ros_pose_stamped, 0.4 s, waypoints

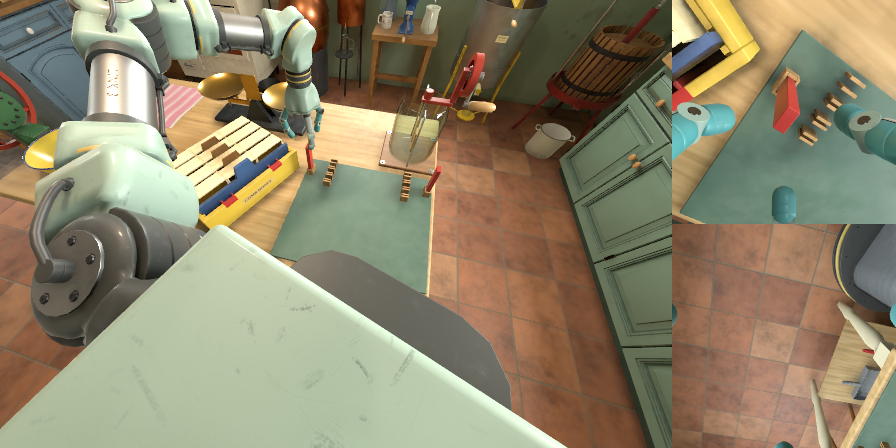R 291 -460 1137, 0 0 -100, 0 100 0, 142, tips 0 -82 147, 71 41 147, -71 41 147. L 513 413 963, -1 0 -100, 99 -13 -1, 73, tips 0 45 146, 38 -22 146, -39 -23 147. Base. Head 32 59. Camera 82 36 1401, 43 27 -86, 53 -85 0
right_pose: {position: {x: 0.2906, y: -0.4599, z: 1.1372}, orientation: {x: 0.000, y: 1.000, z: 0.002, w: 0.000}}
right_gripper: {position: 0.1421}
right_thumb: {thumb_x: 0.0000, thumb_y: -0.0819, thumb_z: 0.1467}
right_index: {index_x: 0.0707, index_y: 0.0408, index_z: 0.1467}
right_middle: {middle_x: -0.0707, middle_y: 0.0408, middle_z: 0.1467}
left_pose: {position: {x: 0.5134, y: 0.4134, z: 0.9631}, orientation: {x: -0.753, y: -0.658, z: 0.002, w: 0.002}}
left_gripper: {position: 0.0732}
left_thumb: {thumb_x: 0.0000, thumb_y: 0.0448, thumb_z: 0.1464}
left_index: {index_x: 0.0384, index_y: -0.0220, index_z: 0.1462}
left_middle: {middle_x: -0.0387, middle_y: -0.0226, middle_z: 0.1466}
base: {forward: 0.0000, left: 0.0000, turn_left: 0.000}
head: {pan: 0.564, tilt: 1.033}

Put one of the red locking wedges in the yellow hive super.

right_pose: {position: {x: 0.2904, y: -0.4597, z: 1.1372}, orientation: {x: 0.000, y: 1.000, z: 0.002, w: 0.000}}
right_thumb: {thumb_x: 0.0000, thumb_y: -0.0818, thumb_z: 0.1467}
right_middle: {middle_x: -0.0707, middle_y: 0.0408, middle_z: 0.1468}
left_pose: {position: {x: 0.5174, y: 0.4109, z: 0.9579}, orientation: {x: -0.775, y: -0.631, z: 0.002, w: 0.002}}
left_gripper: {position: 0.0737}
left_thumb: {thumb_x: 0.0000, thumb_y: 0.0450, thumb_z: 0.1464}
left_index: {index_x: 0.0387, index_y: -0.0222, index_z: 0.1463}
left_middle: {middle_x: -0.0390, middle_y: -0.0229, middle_z: 0.1463}
base: {forward: 0.0000, left: -0.0002, turn_left: 0.000}
head: {pan: 0.562, tilt: 1.033}
